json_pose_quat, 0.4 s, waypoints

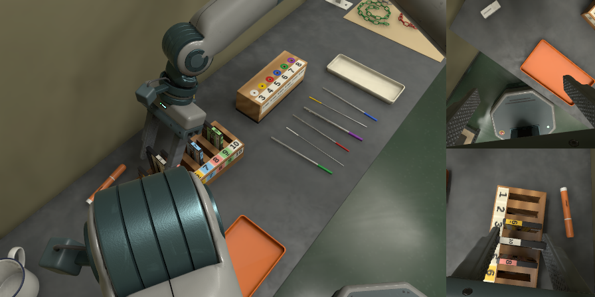R 684 -390 128, 31 27 -91, 65 -76 0, 63. L 616 -69 282, 0 0 -100, 0 -100 0, 128. Camera 584 18 754, -5 -57 -82, -100 7 1
{"right": {"position": [0.684, -0.390, 0.128], "rotation": [0.075, -0.918, -0.336, -0.198], "gripper": 0.063}, "left": {"position": [0.616, -0.069, 0.282], "rotation": [0.001, -1.000, 0.000, 0.001], "gripper": 0.128}}

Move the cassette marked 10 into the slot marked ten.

{"right": {"position": [0.648, -0.422, 0.200], "rotation": [0.075, -0.918, -0.336, -0.196], "gripper": 0.052}}
